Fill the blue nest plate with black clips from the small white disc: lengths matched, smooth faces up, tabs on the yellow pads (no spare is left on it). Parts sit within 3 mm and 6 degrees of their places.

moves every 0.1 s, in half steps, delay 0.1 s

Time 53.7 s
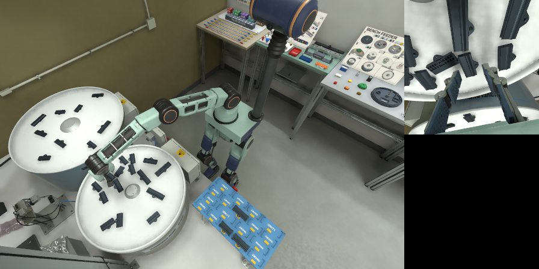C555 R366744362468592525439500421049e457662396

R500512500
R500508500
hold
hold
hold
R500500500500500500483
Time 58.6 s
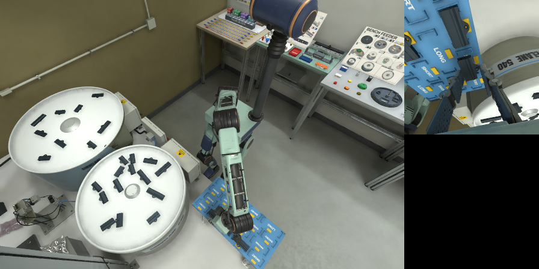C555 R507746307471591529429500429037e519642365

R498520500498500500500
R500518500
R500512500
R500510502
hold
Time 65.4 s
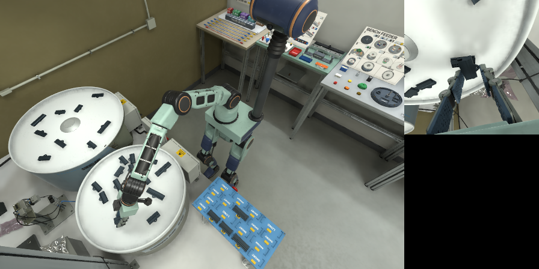C555 R404733304453586481535499406037e472641390

R621494523502546498500e569460474
R619496521502544500500
R619500521502544498500
R621502521502544498500
R619506521504544498500
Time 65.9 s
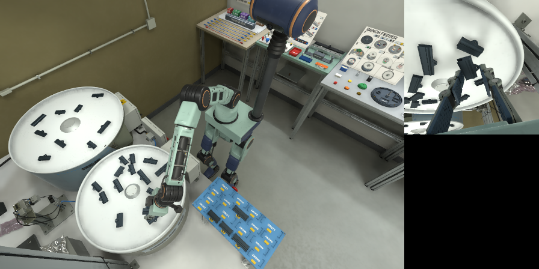C555 R435732311450587501495498400037e491630384

R621508521502544498500
R621510519502544500500
R623514519502544500500
R619520519502544498500
R617522521502544498500
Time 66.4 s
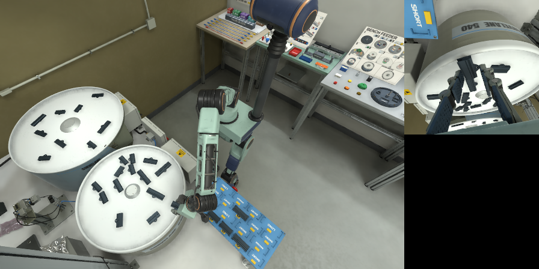C555 R468735316454586521456498410037e506629377

R603526519502538498500
R588530514500530498500
R564532510500522498500
R544532509500516498500
R526528503500510498500
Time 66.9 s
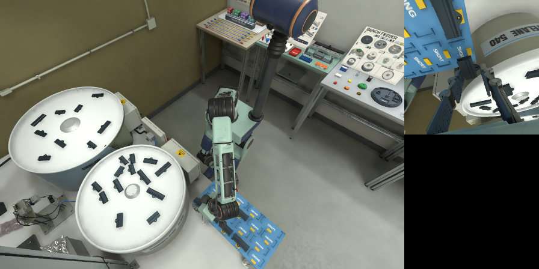C555 R492743321463587534431499428037e515634370

R512522502
R504514500500502500500
hold
hold
hold
R498510500
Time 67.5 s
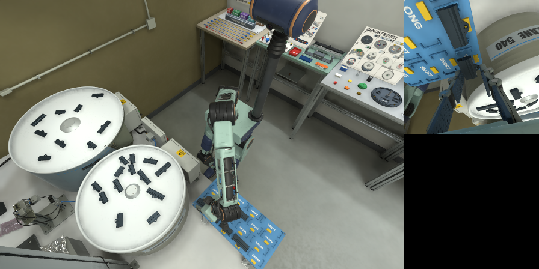C555 R493746321464587535429499429037e515636369

R498518500500500498500
R498520500
R498518500
R498514500498500500500
R500508500
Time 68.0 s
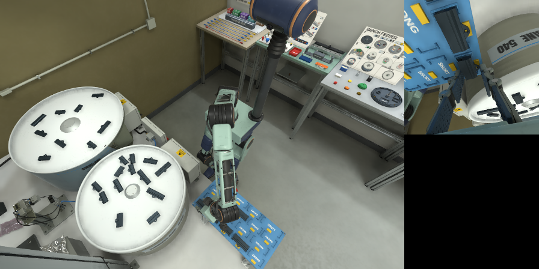C555 R493751321465587535429500429037e515638368

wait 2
R500500500
hold
R500502500500500500515
R500500500500500500503
hold
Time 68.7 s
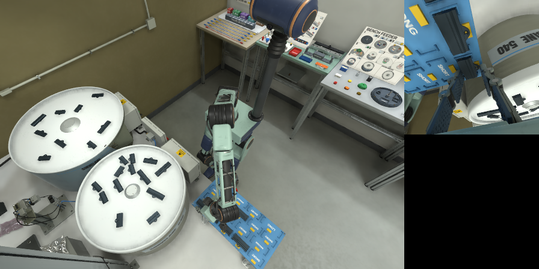C555 R493751321465587534429499429041e515638368

R500490500
R500480500
R496468502500498500500
R486460504500494500500
R458458511500484498500
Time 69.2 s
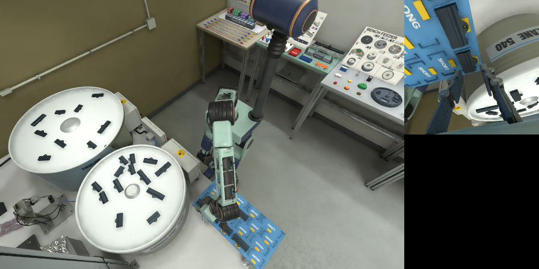C555 R491745321464587533431499428040e515634370

R428462520498474496500
R401466528496464494500
R385468533496456494500
R377474535498454494500
R379480533498454494500
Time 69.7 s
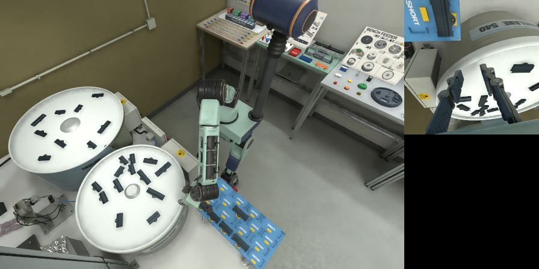C555 R468736328460590519455499410040e507623383

R377482533498452494500
R377484535500452494500
R375486535500452494500
R375490533500452492500
R379492533500452492500
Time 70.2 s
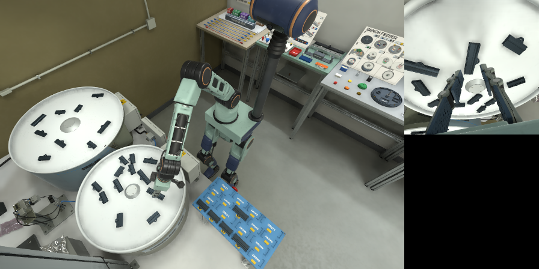C555 R435732337462592501498500400040e493616400

R375494535500450494500
R377498535500450494500
R379500535502452494500
R391504531502458496500
R407508526502464498500
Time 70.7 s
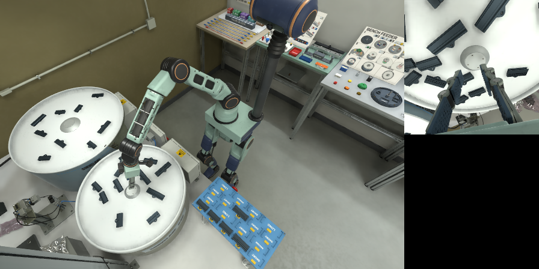C555 R401731347471595487542500409040e471623416

R428512520502470498500
R444514515500478498500
R464516509500486500500
R480514506500492502500
R494508500
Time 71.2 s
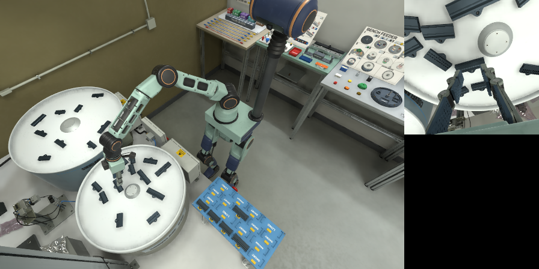C555 R386735352477596482560500420040e458636423

hold
R500500500500500500500
hold
hold
R494508496500500500540
R488516492500500500540
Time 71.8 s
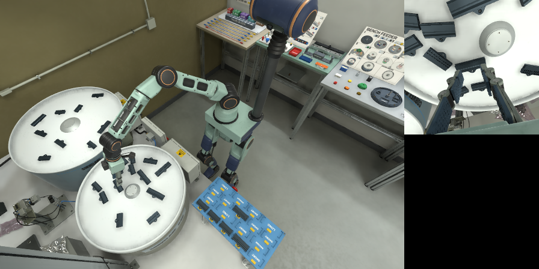C555 R385736352477596482561500421040e457637424

R486522490500500500540
R486522490500500500540
R486522490500502500531
R486522490
R490520494
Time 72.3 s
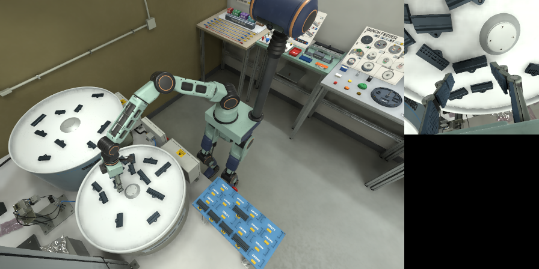C555 R382741349477596482561500421088e454643421

R496520498
R498516500
R500514500
R500510500
R500506500
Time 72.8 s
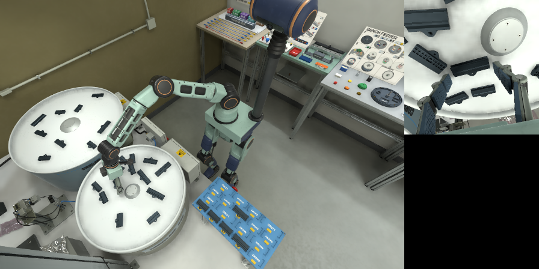C555 R380746349477596482560500420091e453646419

hold
hold
R500500500
hold
R500500500500500500483
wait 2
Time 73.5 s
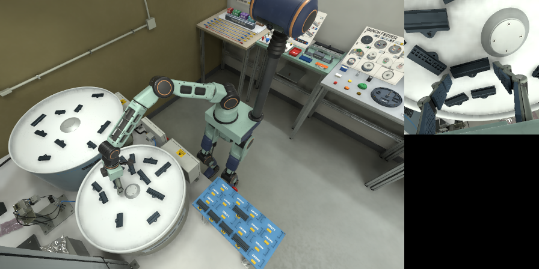C555 R380747348477596482560500420089e453646419

hold
hold
R500490500
R502480500500500500494
R506470500
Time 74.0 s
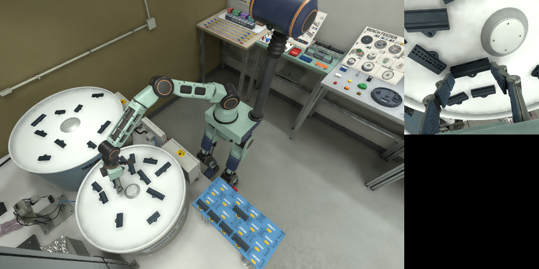C555 R380745348477596482560500420079e453646419

R516464498500498500500
R544466493
R574474490500498500500
R602480487e542438509
R618484485500496498500
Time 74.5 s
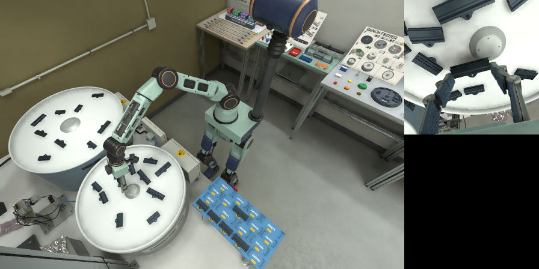C555 R392737347476595482561500421078e458636421

R624490485
R624494483502496498500
R624498483
R624498483500498498500
R624500485500496498500
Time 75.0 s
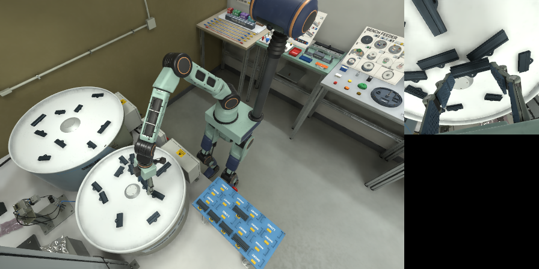C555 R425735342476595481563500423078e474620420

R626502485
R624504485500496498500
R624504485
R624504483502496498500
R624504483
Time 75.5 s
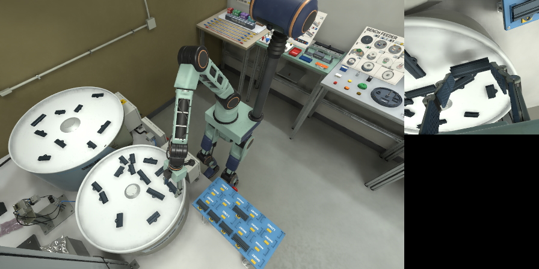C555 R459736338477595480566500425078e490611415

R624506483500496500500
R624508485
R622508485500498498500
R622510485500496498500
R622512485
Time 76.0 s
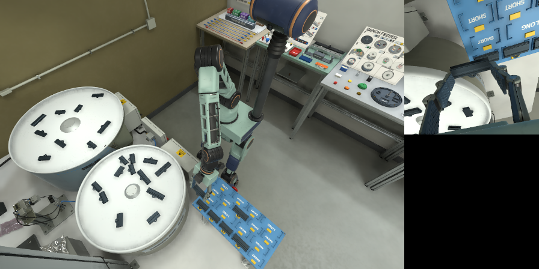C555 R493738333478595479568500426078e505607408

R622512485500496500500
R624514483
R618516485502496498500
R608518485
R592518488
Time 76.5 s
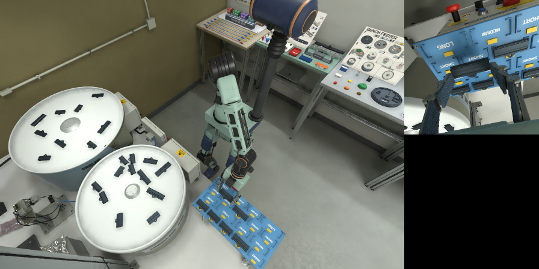C555 R526741329478595479570501429078e516609398

R572518490498498498500
R552516493
R534516497
R520516498500498500500
hold
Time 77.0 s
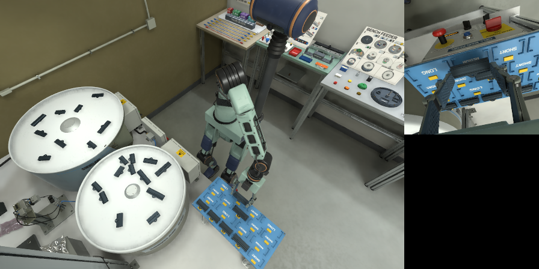C555 R541746327479595478571500429078e523613390

R502502500
hold
hold
R498510498500502500500
R498518498498502500500
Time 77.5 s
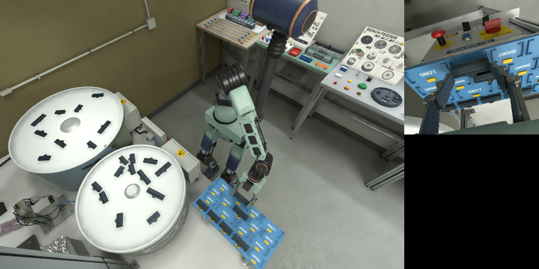C555 R542748327479595478571500429078e524615389

R498520500
R500516500
R500512500
R500508500
R500504500
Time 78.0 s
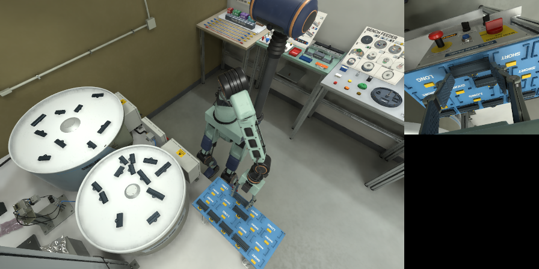C555 R541752326479595478571499429078e525616386

hold
hold
R500500500500500500514
R500500500500500500503
R500496500
R500486500
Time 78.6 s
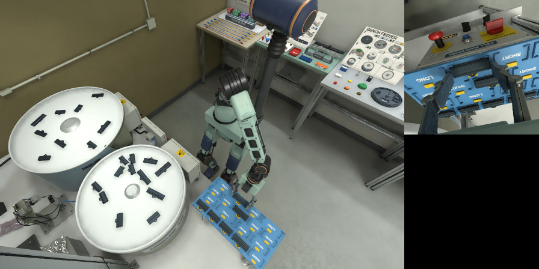C555 R541752326479595478571499429083e525616386

R496476500500502500500
R488468502500504500500
R468468509502512498500
R440472517502522498500
R411478526504532496500
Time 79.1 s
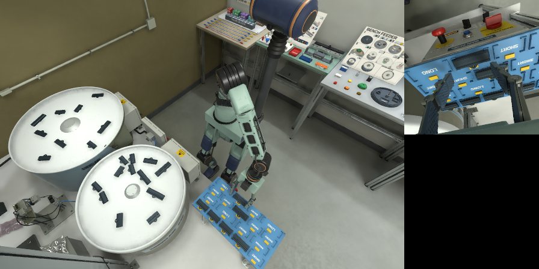C555 R537745328478595480566499425082e521612393

R393480533504540494500
R381482535504544494500
R379484535504546494500
R379486535504546494500
R379488535504546494500
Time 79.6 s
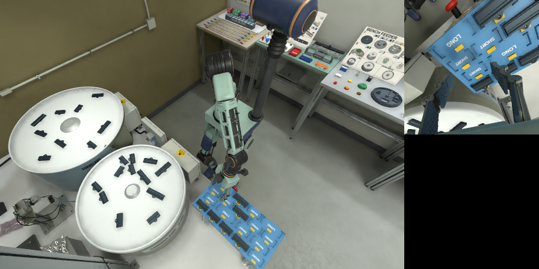C555 R510740336478597490536499407082e513608402

R381490535504544494500
R379490535502544494500
R381490535502546494500
R379490535500546494500
R379492535500546494500
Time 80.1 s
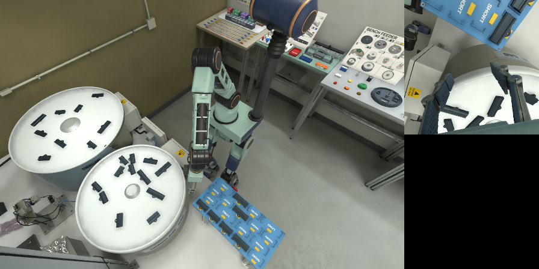C555 R477737346483599501494500400082e501608408

R379492535498546494500
R379494535498546494500
R377494535498546494500
R377496535498544494500
R379496535496544496500
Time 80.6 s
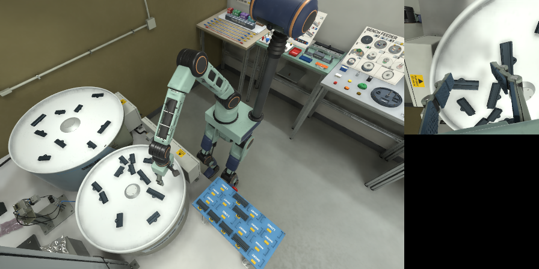C555 R444735355491600505452500412082e488613412

R381498535496544496500
R381498535496544496500
R387502531494542498500
R399504529494538498500
R421504524496530498500
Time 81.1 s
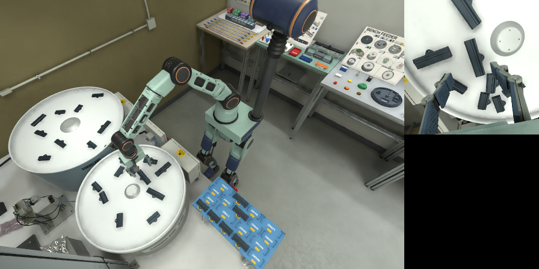C555 R409734366499600502419500441082e469626414

R436506518498524500500
R454510511498518500500
R470510509498512502500
R484508506
hold
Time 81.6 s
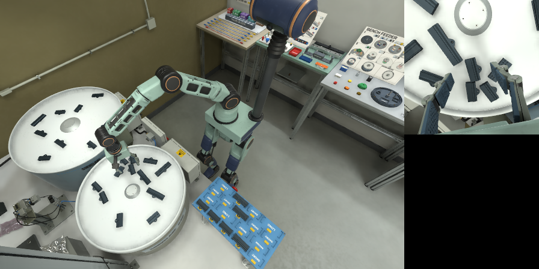C555 R396736370501600500410501457082e463633415

R498502498500500500500
R500500498
hold
R500504502500500500467
R498514504
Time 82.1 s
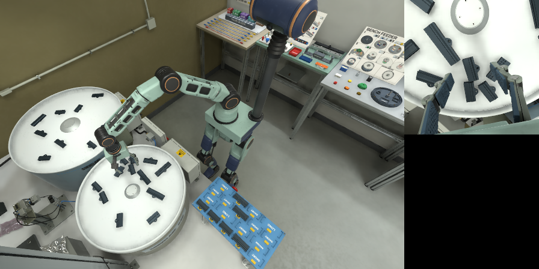C555 R395737370500600500410500457082e463634414

R496522506
R496524506500502502500
R496524506
R498522504
R498520502
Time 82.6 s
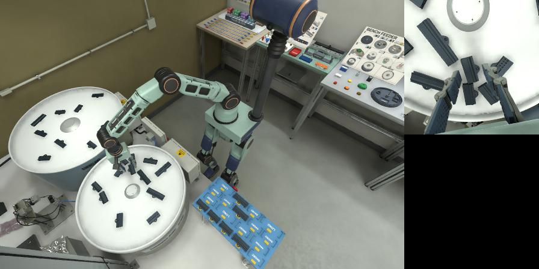C555 R394742371499600500409500458049e462635414

R498518502
R500516500
R500510500
R500506500
hold
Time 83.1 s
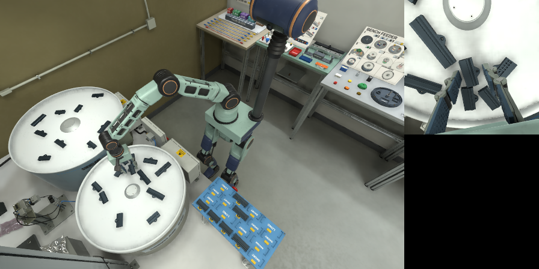C555 R394746371499600500409500458049e460637414

hold
hold
R500500500500500500484
hold
hold
hold
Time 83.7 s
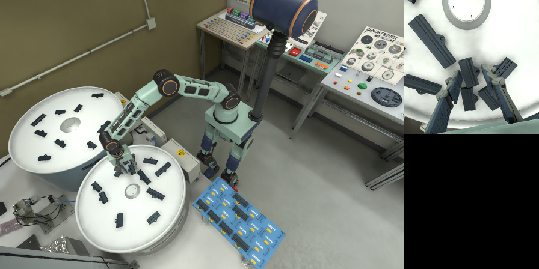C555 R394747371499600500409500458040e460637414

hold
hold
R500494500500500500494
R500486500
R504474498
R508466496
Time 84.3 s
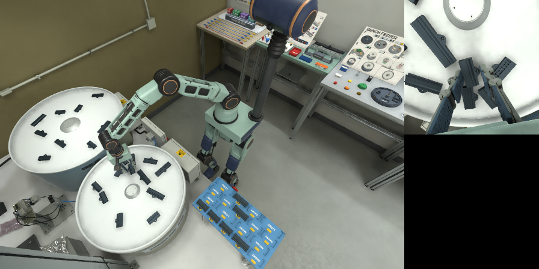C555 R394745371499600500409500458036e461637414

R528464487500498500500
R555470475500496500500
R581476462500494500500
R601482451500492498500
R609488449500494498500
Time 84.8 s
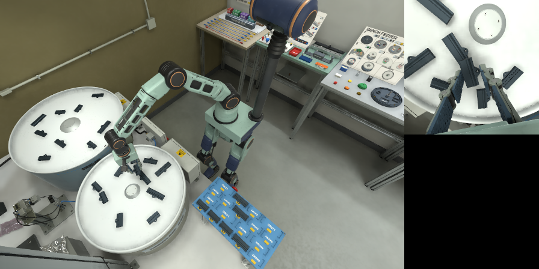C555 R408737365499600500411499455036e468628414

R613492447500494498500
R615494445500492498500
R615496445502492498500
R613498447502494498500
R611500449500494500500
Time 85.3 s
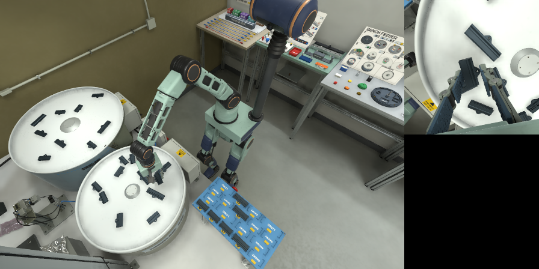C555 R439735350499600500414500449036e483618409

R615500447498492500500
R615502447500492498500
R611502447500492498500
R613504447500492498500
R613504447500494498500
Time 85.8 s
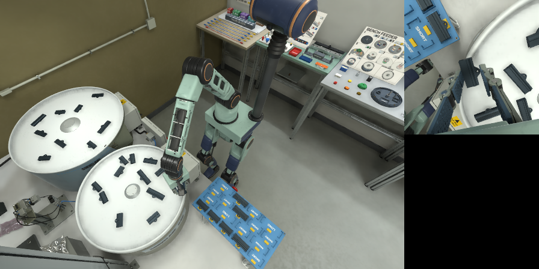C555 R469736336499600500418499443036e494614403

R615506445500494498500
R613506447500492500500
R613506447500492500500
R613506447498494500500
R611508447498494498500
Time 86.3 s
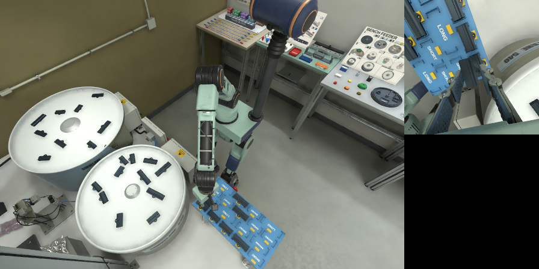C555 R501737321499600501422500438036e505616393

R611510447498492498500
R611512447500492500500
R613512447500494500500
R613514447498494498500
R603516451498492498500
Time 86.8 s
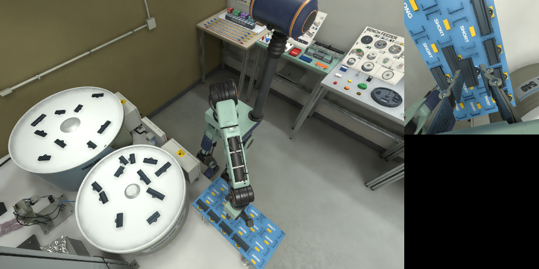C555 R531740306499600501426500433036e516623380

R591518456
R573516464498496500500
R557516473498496500500
R542516481
R524516489498498498500
